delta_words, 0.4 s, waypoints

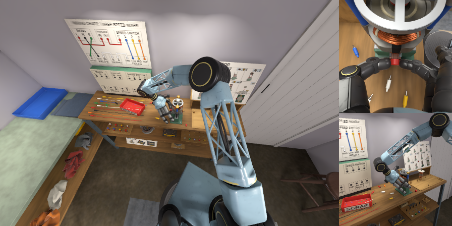R 9 729 548, 64 76 -8, -13 0 -99, 16, tips 0 -22 158, 30 98 175, 0 18 160, -30 98 175. Camera 806, 0 81 58, 100 0 0

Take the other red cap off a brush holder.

R left 4 tipaway 0 close 15t500507497i500497501m500489495r500497501
